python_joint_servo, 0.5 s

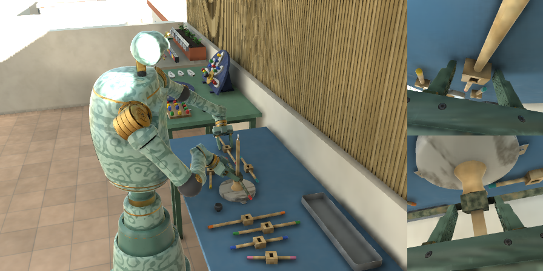R joints 44 8 -90 97 17 -92 106, 424 73 96, 73 21 -65, -28 96 -1, 60. L joints 32 58 -52 42 151 -82 -96, 389 495 20, 18 -61 -77, 96 28 0, 60. Torso joints 364. Base. Camera 376 -1483 1058, -5 90 -44, 100 4 -3
right.servo_j([0.771, 0.146, -1.572, 1.697, 0.298, -1.599, 1.852])
right.gripper.move(0.060)
left.servo_j([0.558, 1.019, -0.913, 0.735, 2.635, -1.430, -1.682])
left.gripper.move(0.060)
torso.move(0.364)
base.move(0.000, 0.000, 0.000)

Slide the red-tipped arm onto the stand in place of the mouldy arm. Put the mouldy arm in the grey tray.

right.servo_j([0.769, 0.148, -1.571, 1.700, 0.299, -1.602, 1.852])
right.gripper.move(0.047)
left.servo_j([0.559, 1.020, -0.914, 0.736, 2.637, -1.432, -1.681])
left.gripper.move(0.047)
